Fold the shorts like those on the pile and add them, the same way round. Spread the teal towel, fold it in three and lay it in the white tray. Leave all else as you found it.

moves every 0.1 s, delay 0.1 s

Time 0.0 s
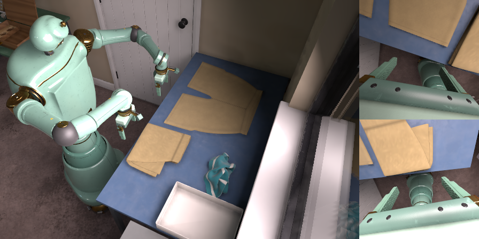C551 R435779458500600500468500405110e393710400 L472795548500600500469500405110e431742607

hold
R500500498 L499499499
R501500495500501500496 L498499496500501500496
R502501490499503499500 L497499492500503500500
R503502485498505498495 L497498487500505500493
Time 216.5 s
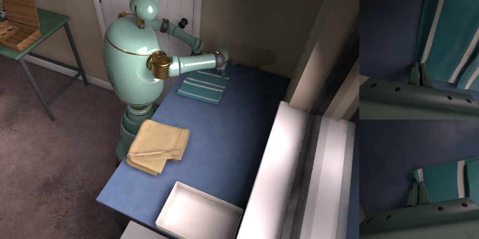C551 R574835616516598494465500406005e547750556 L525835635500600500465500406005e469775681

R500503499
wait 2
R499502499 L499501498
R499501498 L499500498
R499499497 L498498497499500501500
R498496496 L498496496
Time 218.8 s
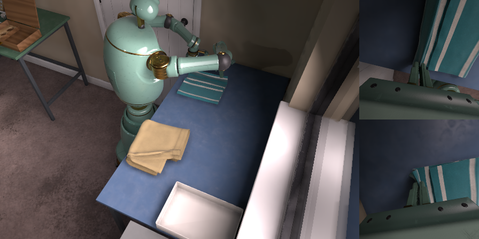C551 R566819598516598494465500406005e551736536 L518819617500600499465499406005e477765677

R493498484 L493499484
R493499484 L493499484
R493500484 L493499485
R493501485 L493500485e503503491
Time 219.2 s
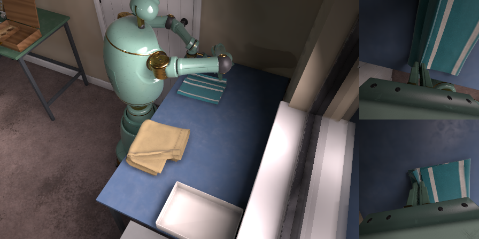C551 R564818591516598494465500406005e551735529 L515818610499600500465499406005e480764673

R494503485 L493503485
R494505486 L493506486
R494508486 L493508486
R494510486 L494509486
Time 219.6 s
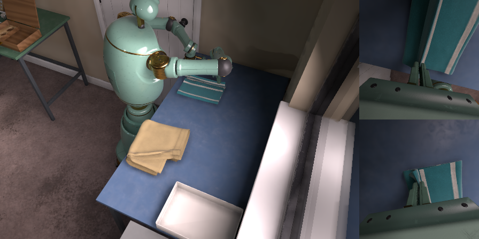C551 R561820585516599494465500406005e551735523 L512820604499600500465499406005e481765669

R494511487 L494510487
R495510488500500499500 L494510488
R495509488 L494509488
R495509488 L494509489
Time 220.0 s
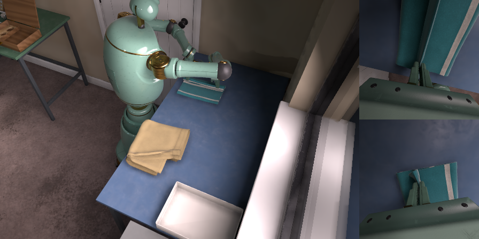C551 R559824579516598494465500406005e550737518 L510824598499600500465499406005e482768664

R496509490 L495509490
R496508493 L496508492
R497506494 L497506494
R498504495 L497504495
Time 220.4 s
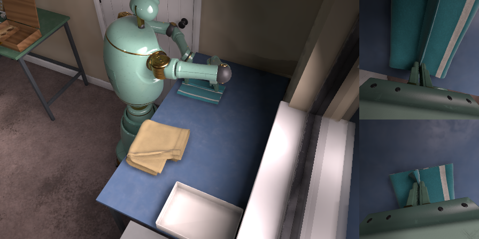C551 R557828575517598494465500406005e550739515 L508828594499600500465499406005e482771661

R499503496 L498503497
R499502498 L499502498
R499501499
hold
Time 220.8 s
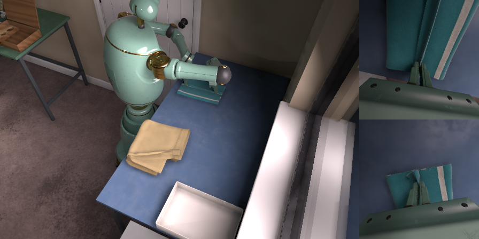C551 R557830573517598494465500406005e550740514 L508830592499600500465499406005e482772659

hold
hold
R499499498 L498500498
R498499496 L497499496
R497499494 L496499494
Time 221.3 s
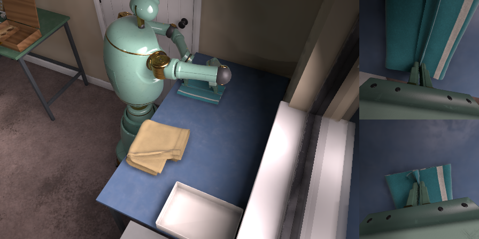C551 R556830573517598494465500406005e550740514 L508830591499600500465499406005e482772659

R497498493 L496499493500500499500
R498498494 L497500493
R498499495500500501500 L497500494
R498499496 L498500496
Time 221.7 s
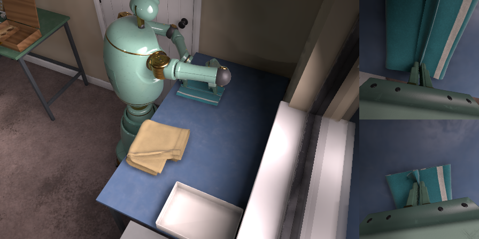C551 R555830570517598494465500406005e549739511 L506830589500600500465500406005e483772657

R498499497 L498499497
R499499498 L498499498
R499500499500500500514 L499499499500500500514
R500500499500500500511 L499500499500500500511
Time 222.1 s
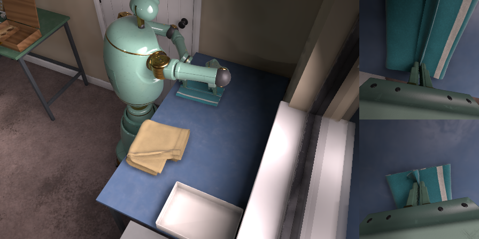C551 R555829569516599494465500406005e549739510 L506829587500600500465500406008e483772656

hold
hold
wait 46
R499499500500500500516 L500499500500500500516
Le499504500
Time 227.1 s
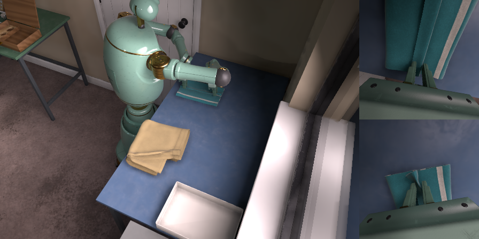C551 R555829569516599494465500406016e548739510 L506830587500600500465500406016e483772656

hold
hold
R500500500500500500516 L500500500500500500516
hold
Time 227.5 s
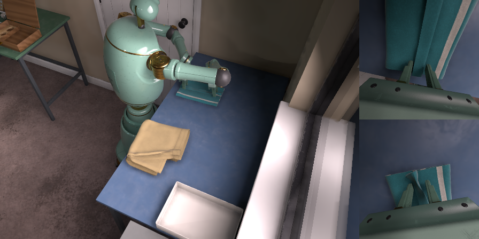C551 R555829569516599494465500406045e549739509 L506829587500600500465500406046e483773656

R499500500500500500512 L499500500500500500512
hold
hold
hold
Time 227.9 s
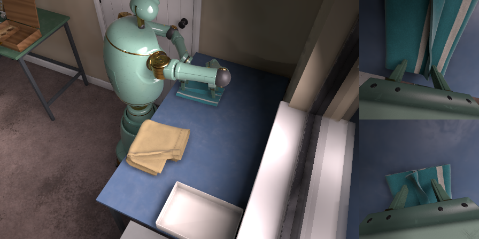C551 R555830569516599494465500406060e549739510 L506830587500600500465500406060e483773656

hold
R500499500
hold
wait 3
R498501500
